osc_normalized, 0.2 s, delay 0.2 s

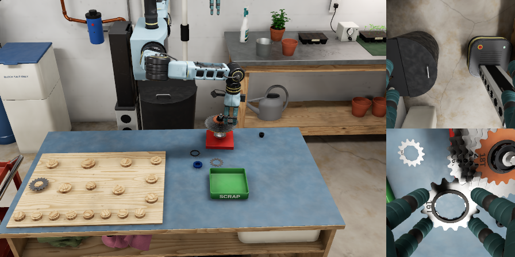R 422 -442 184, 0 1 -100, 17 99 1, 41, tips 19 -29 131, 19 28 132, -19 27 131, -19 -28 132. L 383 421 398, 0 0 -100, 0 -100 0, 112, tips 19 66 131, 19 -66 131, -19 -66 131, -19 66 131. Base. Camera 262 -1739 1031, 0 82 -57, 100 0 0

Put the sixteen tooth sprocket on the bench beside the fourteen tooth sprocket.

[0.073, -0.160, -0.240, -0.005, 0.003, -0.104, 0.53, 0.000, 0.000, 0.000, 0.000, 0.000, 0.000, 0.000, 0.000, 0.000, 0.000, 0.000, 0.000, 0.000, 0.000, 0.000, 0.000, 0.000, 0.000, -1.00, 0.000, 0.000, 0.000, 0.000, 0.000, 0.000, 0.000, 0.000, 0.000, 0.000, 0.000, 0.000, 0.000, 0.000, 0.000]
